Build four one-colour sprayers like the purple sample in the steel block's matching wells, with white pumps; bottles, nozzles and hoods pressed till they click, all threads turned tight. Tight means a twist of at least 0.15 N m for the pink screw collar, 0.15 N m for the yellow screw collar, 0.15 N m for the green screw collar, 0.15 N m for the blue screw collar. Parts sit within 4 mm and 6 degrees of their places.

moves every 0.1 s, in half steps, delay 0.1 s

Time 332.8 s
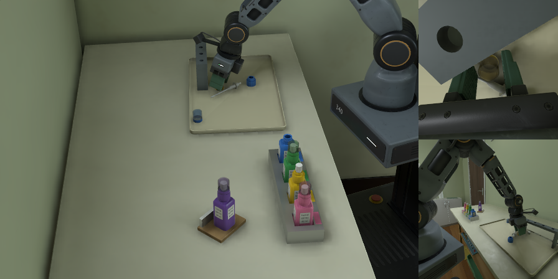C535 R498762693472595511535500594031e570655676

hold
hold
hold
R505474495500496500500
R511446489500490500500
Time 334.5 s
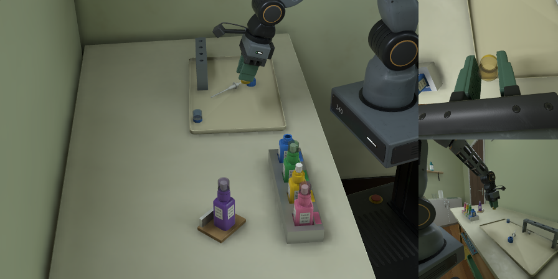C535 R516730646471595495484500599025e603641664

R537478390498472499500
R537480390498472499500
R537484390498470499500
R535486389498470499500
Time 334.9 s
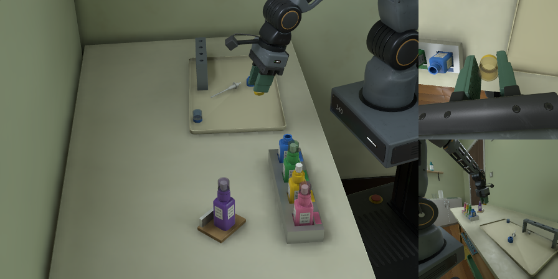C535 R523725623472595490464499593025e605641662

R535488389498472499500
R537490388498472499500
R537492388498472499500
R535496387501470498500
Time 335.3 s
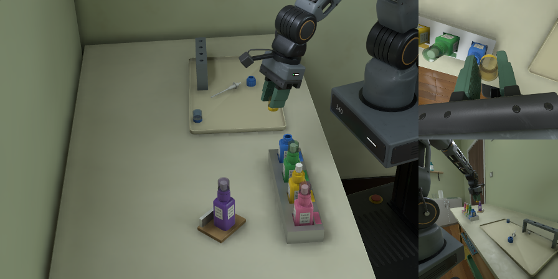C535 R530722600475595484446500584025e603642657

R535500387501470498500
R535504387498472499500
R532510391498472499500
R529518396498474499500
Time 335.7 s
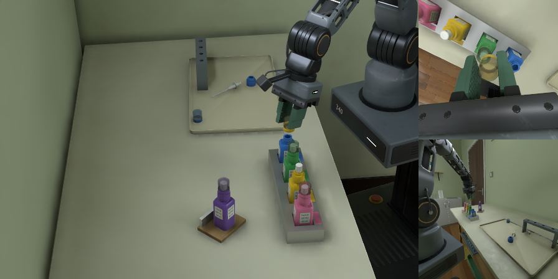C535 R537721577479596479429500571025e599645647

R518528420498478499500
R509534446498484499500
R501524473
hold
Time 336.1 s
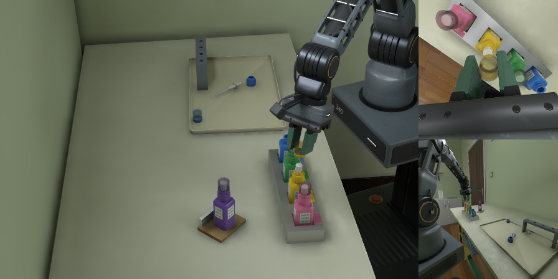C535 R541726560483596476419501559025e595649637

R500500500
hold
hold
hold
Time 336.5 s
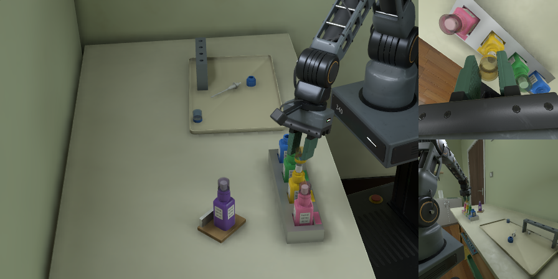C535 R541728559483595475419501558025e594650636

R498506501501500502500
R496514501
R498526501
R498534501
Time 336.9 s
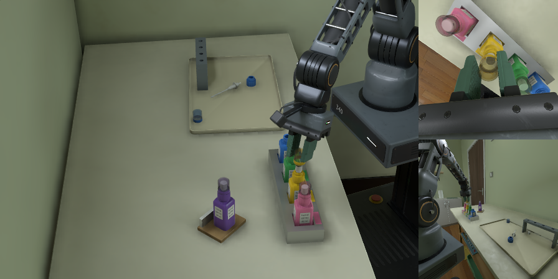C535 R540730559482595476419500558025e594650635

R499536502
R500530500
R500518500
hold
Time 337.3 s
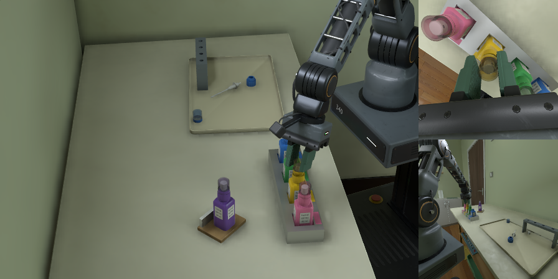C535 R540736559482595476419500558025e593652634

hold
hold
R500512500
R499520498
R498522499
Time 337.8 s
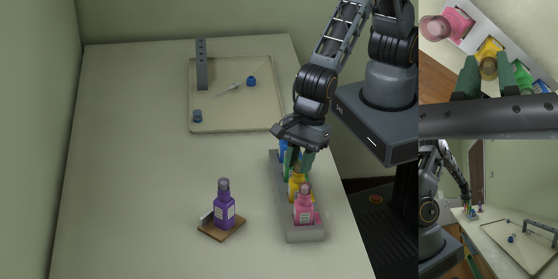C535 R540737559482595475419500558025e592652633

hold
hold
R498510499
R500500500
R500498500
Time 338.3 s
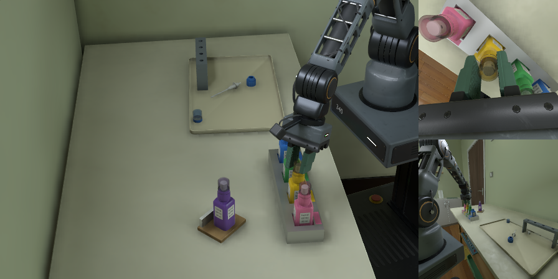C535 R540737559482595475419500558025e592652633

hold
hold
R500498500500500500512
hold
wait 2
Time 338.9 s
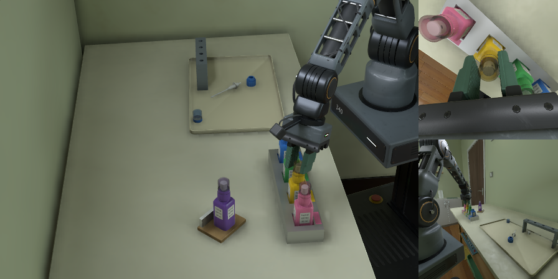C535 R540737559482595476419500558032e592652633

hold
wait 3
R504476507500500500492
R507452519
R501444550502502499500
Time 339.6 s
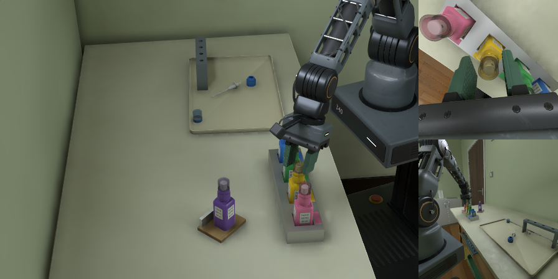C535 R540735559482595476419500558037e593651634

R489454578505506495500
R479470598505508495500
R475482605505508495500
R472494608506508493500
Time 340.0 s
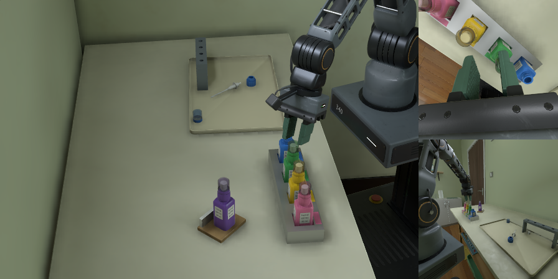C535 R539726574483596478421500561029e597646645

R470498610506508493500
R468502609505508495500
R468504609505508495500
R468508607505508495500
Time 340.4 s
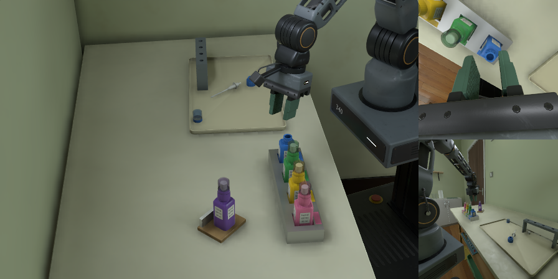C535 R533725597486597482424501565029e600643655

R468510607505508495500
R468512609507508496500
R468514609508508494500
R468516609506508493500
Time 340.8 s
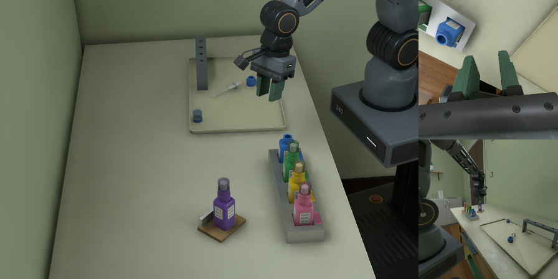C535 R527726619488598486428501569029e602642660

R468518607505508495500
R468520607505508495500
R468522607505508495500
R468526607505508495500
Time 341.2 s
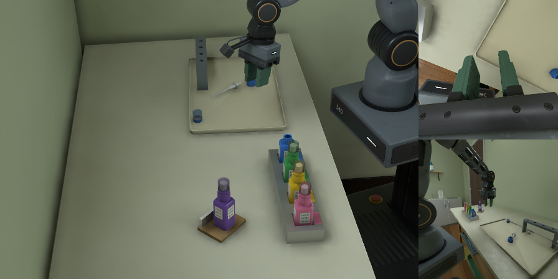C535 R521730642492599490432502573029e599642663

R469530605507508496500
R467534603507508496500
R467538603505506495500
R468542601505506495500
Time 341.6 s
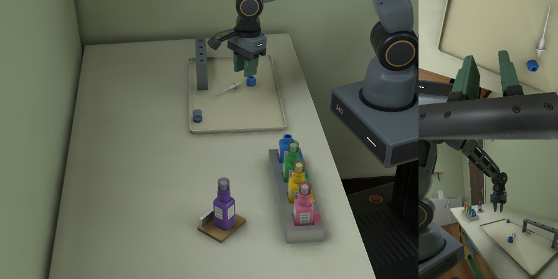C535 R515736664495600494436501577029e591644667

R471550598507508496500
R474564586507508496500
R478572573505508495500
R485570546505506497500
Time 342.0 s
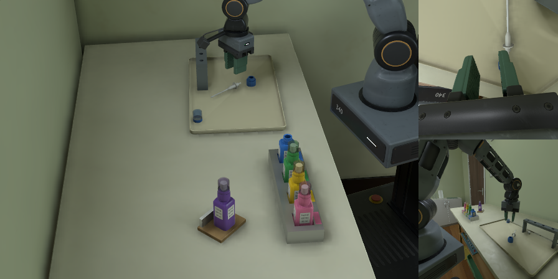C535 R510746684498600498440501580029e579649673

R494560523504504499500
R498536506502502499500
hold
hold
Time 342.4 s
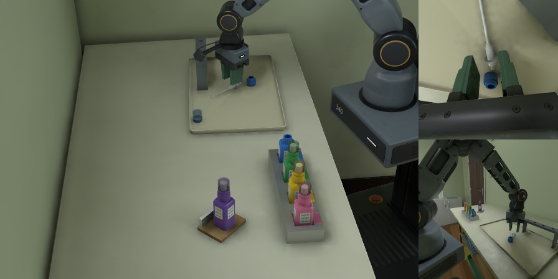C535 R508758690501600500443500582029e571654676

R500500500
R499504502
R498516501499500502500
R497530503499502502500
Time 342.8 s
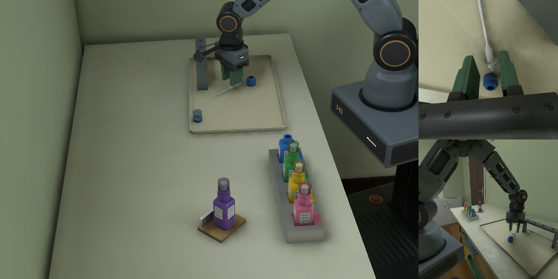C535 R508759691501600500443500582029e571655676

R498536501
R500532500
R500518500
hold
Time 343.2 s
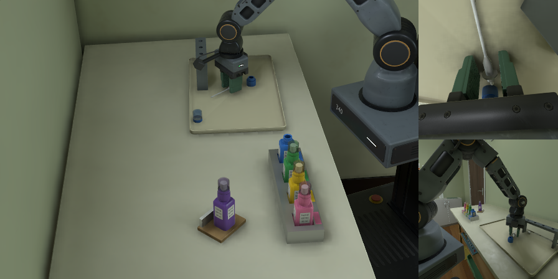C535 R508765691500600500444500583029e568657677

hold
R500500500500500500471
hold
hold
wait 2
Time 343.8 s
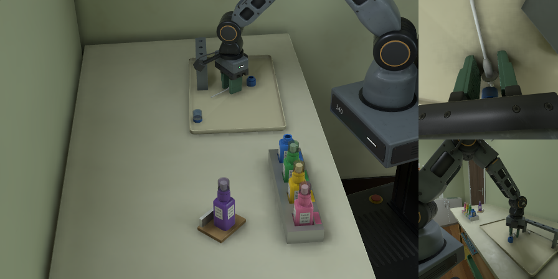C535 R508766691500600500444500583022e567658677

hold
hold
hold
R500486500500494500500
R499474502500486500500
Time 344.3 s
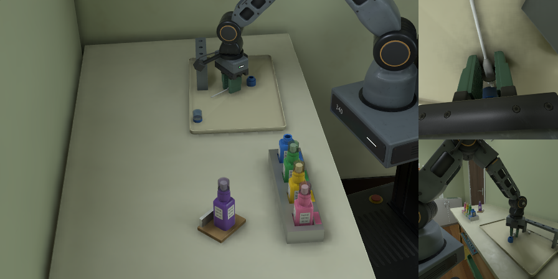C535 R508765691500600500444500583020e567658677

R501474504500470500500
R500486508500454500500
R499496512500448500500
R501506513501450498500
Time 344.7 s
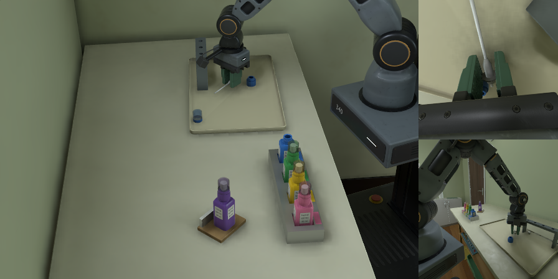C535 R508761692500600500425500566020e570656677

R500514508501460498500
R499518502500472500500
R500518500
R502514499500496500500
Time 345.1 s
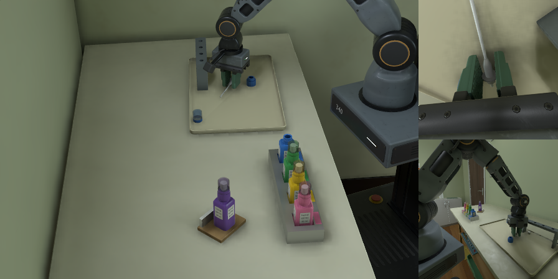C535 R507764693500600500410500544020e568657678

R500508500
hold
R500500500
hold
R500500500500500500514
hold
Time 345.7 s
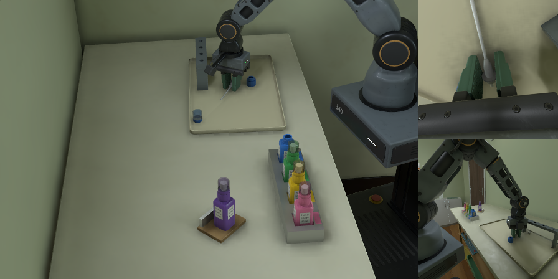C535 R508765693500600500410500543020e567658678

R500500500
hold
hold
hold
hold
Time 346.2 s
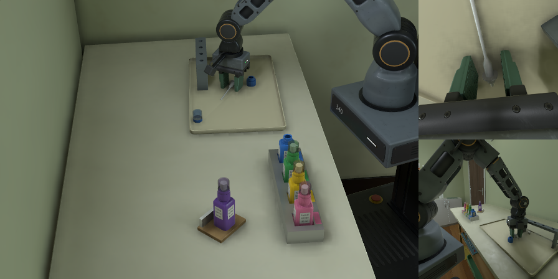C535 R508765693500600500410500543034e567658678

hold
R500480500500500500487
R503458505
R512448524
R520454541
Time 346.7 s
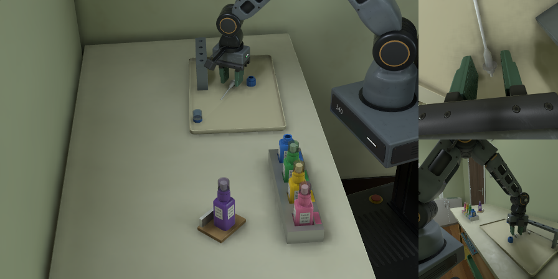C535 R508760694500600500410500543032e569656678

R518484538
R512512524
R506518510
hold
